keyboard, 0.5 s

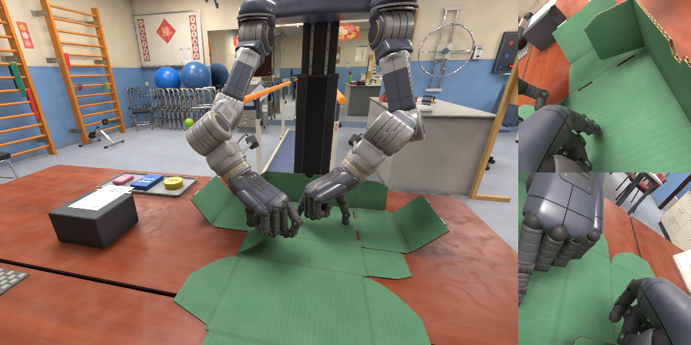R 22 306 415, 8 100 -5, 84 -9 -54, 27, tips 19 18 106, 16 78 108, 6 43 74, -10 40 66, -21 39 60. L 137 325 491, 1 100 -1, 100 -1 -5, 71, tips 18 11 122, 16 -106 123, 6 -44 74, -10 -40 66, -22 -39 60. Base. Camera 1052, -1 38 93, 100 2 0

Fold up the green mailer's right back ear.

R> d10 f20 s3 z3 thumb -3 -2 0 L> x15 thumb -1 -1 0 index -1 2 0
